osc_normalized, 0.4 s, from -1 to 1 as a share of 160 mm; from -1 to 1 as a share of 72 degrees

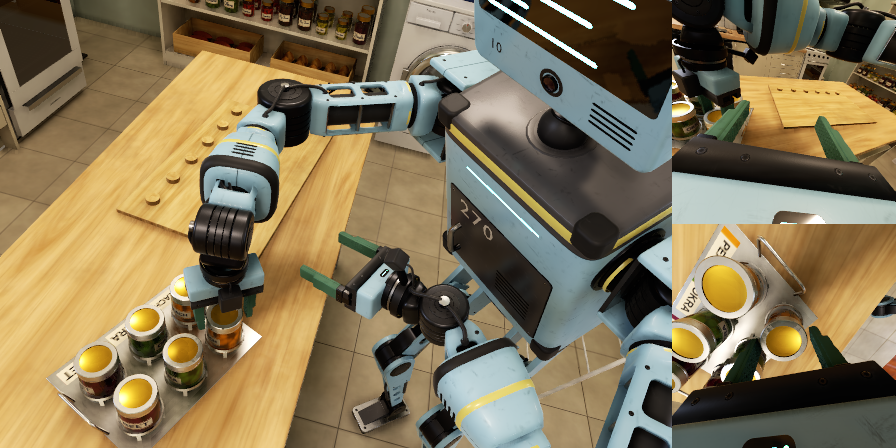R 570 -105 90, -1 -3 -100, -100 8 1, 68. L 406 -82 200, 42 -89 -17, -91 -42 0, 92. Base. Camera 723 336 786, -44 -57 -70, -87 47 16

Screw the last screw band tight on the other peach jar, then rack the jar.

[-0.003, -0.013, 0.252, 0.000, 0.000, 0.000, -0.59, 0.000, 0.000, 0.000, 0.000, 0.000, 0.000, -0.67, 0.000, 0.000, 0.000]
